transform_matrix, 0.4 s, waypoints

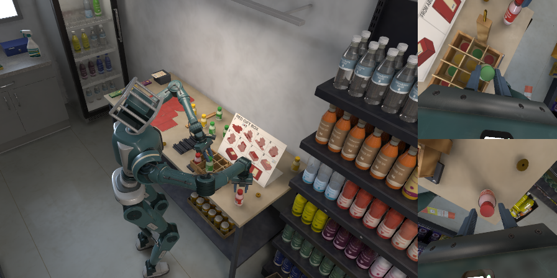R 509 -333 970, 0 0 -100, 91 -41 0, 48. L 420 -88 1022, 27 -40 -88, -83 -56 0, 28. Base. Camera -105 -1332 2331, 29 70 -65, 93 -36 3
right matrix: 0.411 0.912 -0.001 0.509 0.912 -0.411 -0.003 -0.333 -0.003 0.001 -1.000 0.970; gripper: 0.048
left matrix: 0.490 -0.829 0.269 0.420 -0.728 -0.559 -0.398 -0.088 0.480 -0.001 -0.877 1.022; gripper: 0.028
base: 0.000 0.000 0.000

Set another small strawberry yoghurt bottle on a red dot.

right matrix: 0.404 0.915 0.000 0.508 0.915 -0.404 -0.003 -0.334 -0.003 0.001 -1.000 0.960; gripper: 0.025
left matrix: 0.491 -0.829 0.268 0.419 -0.727 -0.559 -0.398 -0.087 0.480 0.000 -0.877 0.975; gripper: 0.026
